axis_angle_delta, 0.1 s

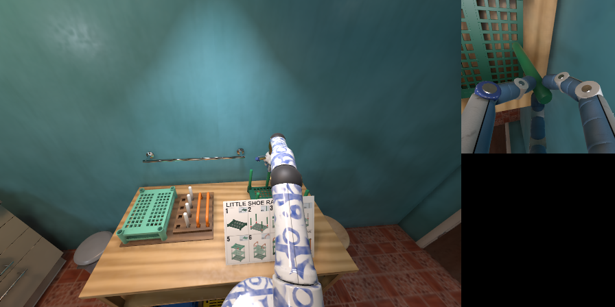R 747 -161 215, 30 -8 -95, 85 -43 31, 12, tips 0 -12 145, 13 7 145, -14 7 146. Base. Camera 28 145 826, 82 -7 -56, -8 -100 0

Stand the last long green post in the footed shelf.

position: 0.0 0.0 0.0; gripper: 1.0; thumb: 0.0 1.4 -0.8; index: -3.0 -1.2 -2.2; middle: 3.1 -1.3 -2.2
base: 0.1 -2.1 0.0
